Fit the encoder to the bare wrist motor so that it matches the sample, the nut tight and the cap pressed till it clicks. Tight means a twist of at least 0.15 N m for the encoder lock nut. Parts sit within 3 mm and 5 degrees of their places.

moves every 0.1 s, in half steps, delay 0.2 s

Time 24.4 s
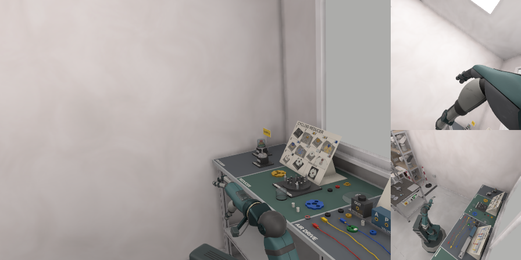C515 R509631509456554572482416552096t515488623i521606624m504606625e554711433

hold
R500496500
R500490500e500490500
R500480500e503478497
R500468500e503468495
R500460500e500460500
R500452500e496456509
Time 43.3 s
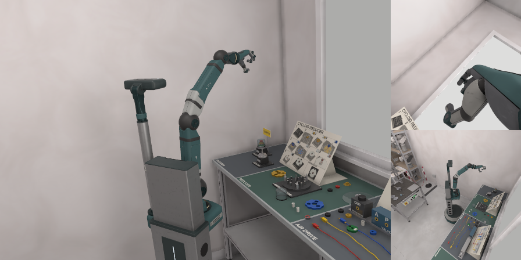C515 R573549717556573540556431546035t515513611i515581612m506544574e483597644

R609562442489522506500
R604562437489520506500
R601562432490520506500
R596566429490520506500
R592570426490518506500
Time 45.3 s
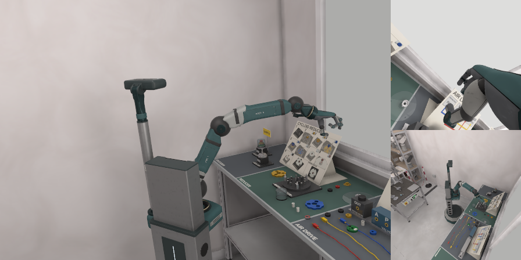C515 R651630639535592484593468517035t515513611i515581612m506544574e519607641

R506596415495508511500
R502594418495508511500
R498592424497508512500
R496590425497508512500
R494588425497508512500
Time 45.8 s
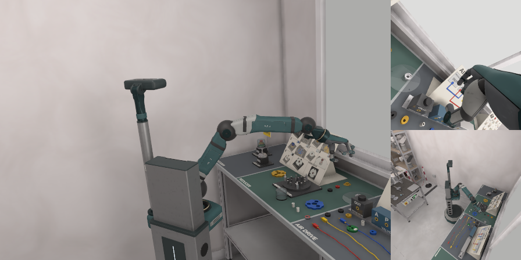C515 R653656617523595478597479510035t515513611i515581612m506544574e526611635

R492590425497508512500
R490592424497508512500
R490590424497508512500
R488586426497506512500
R487582431500506510500
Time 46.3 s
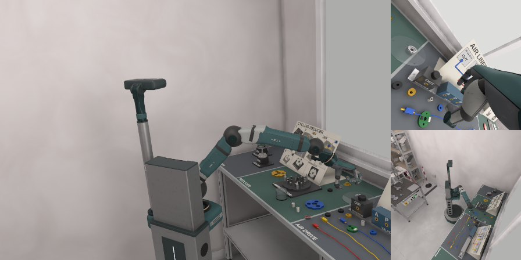C515 R652678599512596475599489504035t515513611i515581612m506544574e533617628

R487574438500506510500
R490554453
R494534470499502504500
R495516487
hold
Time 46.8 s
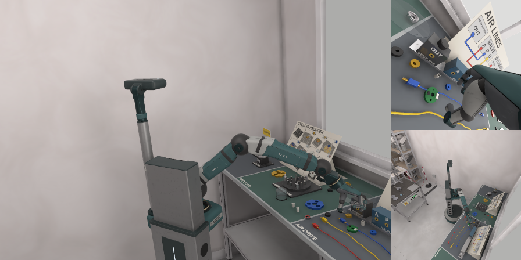C515 R648700581500597474600499498035t515513611i515581612m506544574e539624621

hold
R500498500
R500502500
R501518506
R501536513502500500500
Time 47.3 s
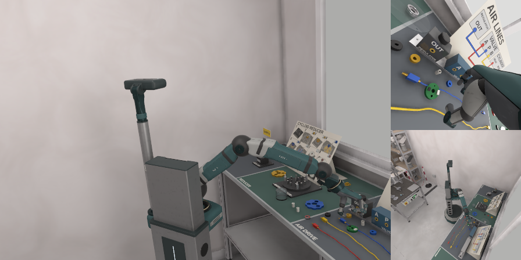C515 R647702579499596474600500498035t515513611i515581612m506544574e539625620

R504552517
R504560517502500500500
R503560515502500500500
R501558513
R501546506
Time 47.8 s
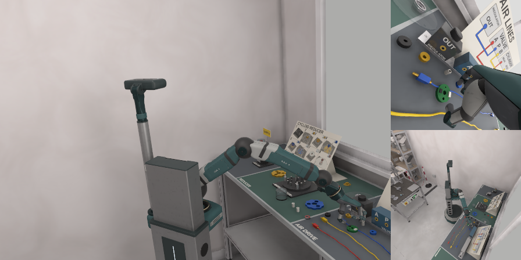C515 R648714583499597475600500498035t515513611i515581612m506544574e542628620

R500530500
R498514500
R498510500
hold
hold
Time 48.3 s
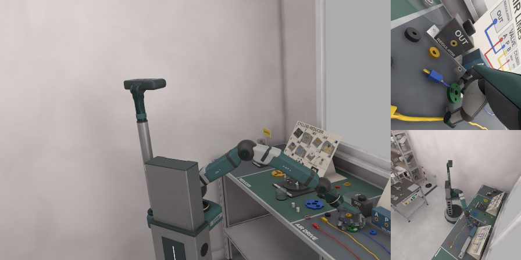C515 R648722584500597476600500498035t515513611i515581612m506544574e545631620

hold
R500508498t501499500
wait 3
Rt501505496i501495496
hold
R498506500
Rt501504499i501496500
Rt501505499i501495500
Rt500503500i500499500
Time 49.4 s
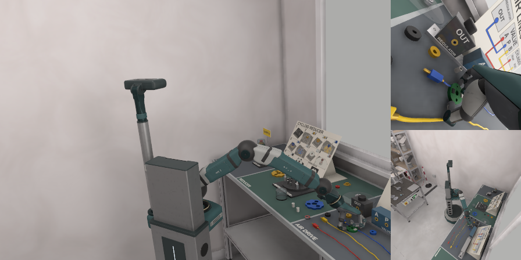C515 R648723584499597476600500498029t516517607i516577607m506544574e545632620

Rt500502499i500498499m500500499
Rt500503499i500497499m500500497
hold
Ri501496499m500500497
Rm500500497
Rm500500497
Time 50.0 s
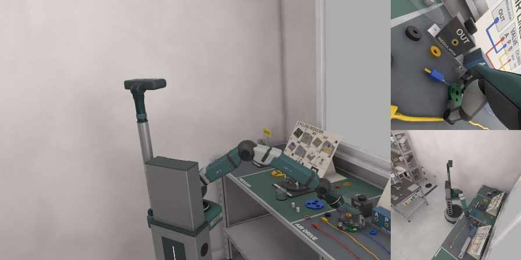C515 R648723584499597476600500498026t516519606i516575607m506544572e545632620

Rm500500497
R495500495500502500500
R485500484500504500500m500500497
R480498479506512499500
R485498482515524497500
R492500490523532497500
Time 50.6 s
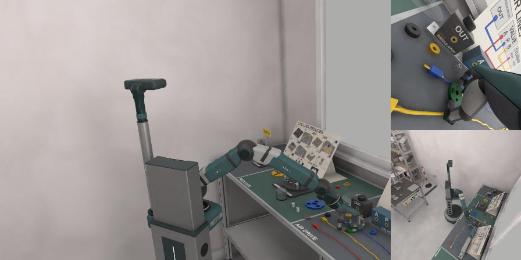C515 R646723582499597476600500496026t516519606i517575607m506544566e544631619

R497502495528538496500
R498500498528542492500
R498500500529542490500
R498500500527542488500
R498502500528542486500
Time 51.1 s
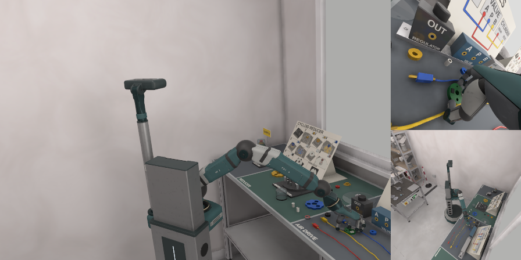C515 R645723581500600500593500463026t516519606i517575607m506544566e543630617

R498500500527542481500
R500500500525542479500
R500500500526540477500
R498502500526538475500
R498502500525536471500
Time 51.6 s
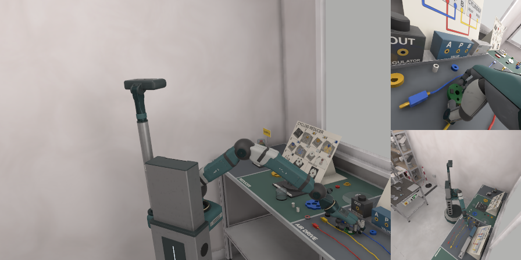C515 R645723581520596521572500431026t516519606i517575607m506544566e541629617

R498502500521534468500
R498502500518526473500
R498506502515518481500
R498508502509510488500
R500508502503504495500
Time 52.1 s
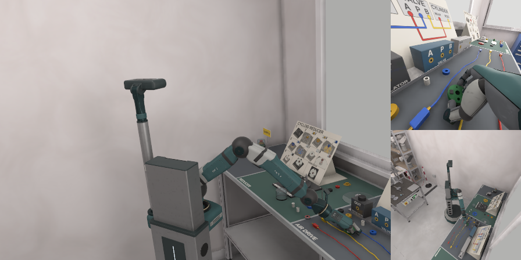C515 R646721581550582528549500413026t516519606i517575607m506544565e539626617

hold
R499508504
hold
Rt500502500i500498500
Rt501500500i499500500
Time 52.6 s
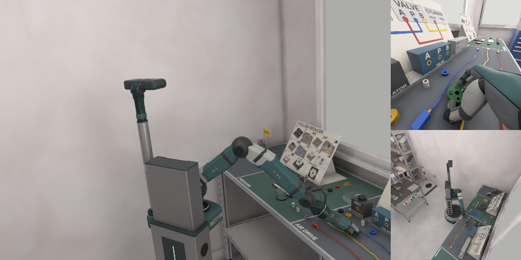C515 R646721581555579528547499412026t516519606i517575607m506544565e539626617

Rt499498500i500502500
Rt499495502i499504501
Rt499495503i500504502
hold
Rt500499501
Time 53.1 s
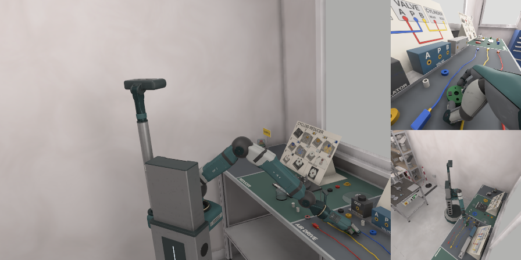C515 R646722582555579529547500412030t516516608i516577608m506544565e539626617

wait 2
Rt499499501
R500500498497496505500
R500498498493490513500
R502496498485480523500t498498501
R502496500477468532500
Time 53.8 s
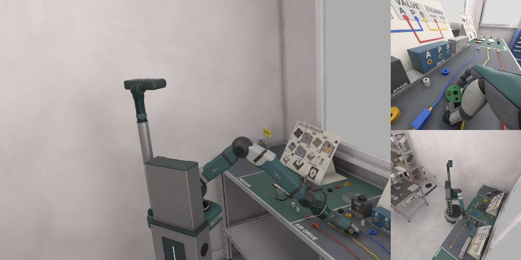C515 R646722582553580529548500412032t516515609i517579609m506544565e539626617

R502498500472460535500t498499500
R500500500470456532500
R500500500469452530500
R502500500468450526500
R502500502467450521500
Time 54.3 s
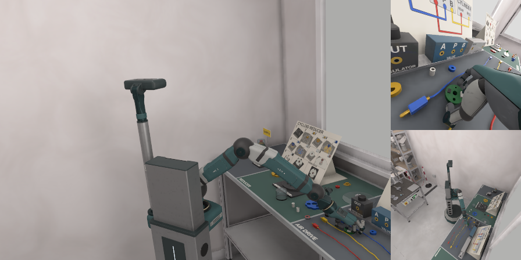C515 R645722582525594523568500427033t516513610i517579609m506544565e541628617

R502500502466450517500
R502498502464448513500
R500498502463448510500t501500500i499501501m500500503
R500498502461450508500m500500505
R500500502462452504500m500500506
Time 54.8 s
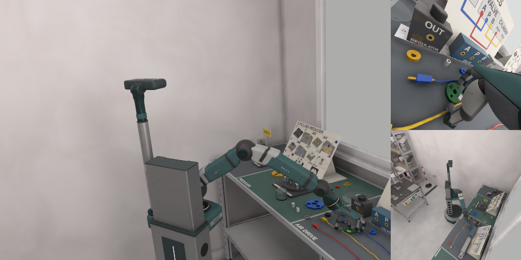C515 R645722581499600495595500470033t514513610i517579609m506544565e543630617

R500500502461454500500m500500505
R500500502462458498500m500500504
R500502502468468497500
R500504500480480498500
R500504500490490498500
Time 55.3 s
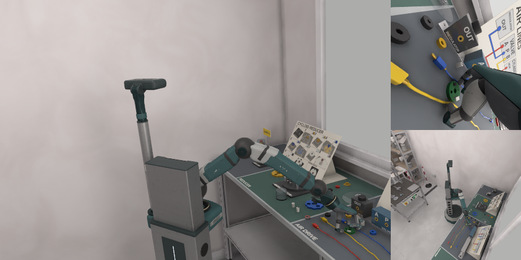C515 R645722580506592461599500513034t515513610i516580610m506544573e542628620

R500504500
hold
hold
Rt501505497i501495497
hold
hold
